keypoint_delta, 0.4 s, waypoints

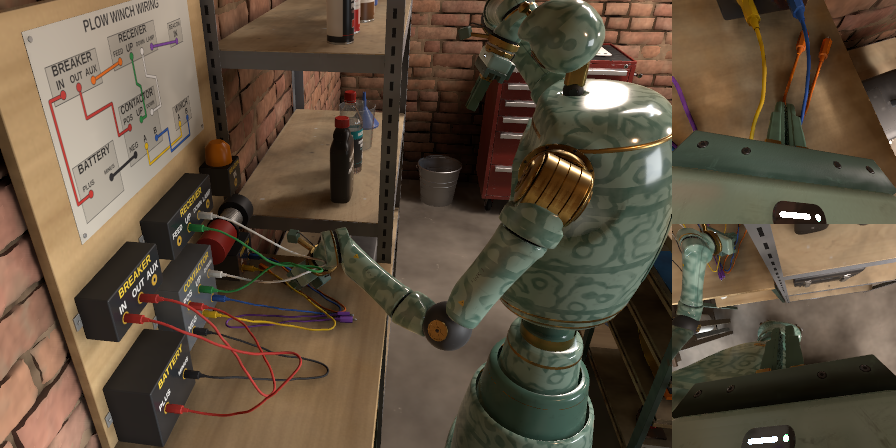R 311 376 1200, -34 94 2, 6 0 100, 6. L -105 779 1058, -50 77 41, 64 1 77, 2. Base. Camera 794, 0 50 87, 100 0 0

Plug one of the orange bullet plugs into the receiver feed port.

R500500500499500496499500505 L504499495496501497502501504 B500500500
